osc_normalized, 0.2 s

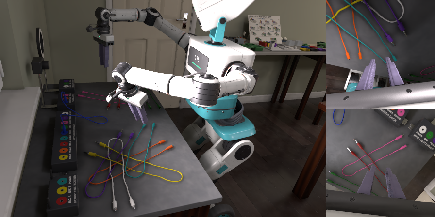R 540 -318 923, 0 0 -100, 43 -90 0, 30. L 433 125 827, -36 -23 -90, 55 -83 -1, 30. Base. Camera 668 994 1370, -31 -82 -47, -95 31 9

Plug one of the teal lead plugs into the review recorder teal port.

[0.000, 0.000, 0.000, 0.000, 0.000, 0.000, 0.54, -0.114, -0.279, -0.075, -0.094, 0.111, 0.352, 0.54, 0.000, 0.000, 0.000]
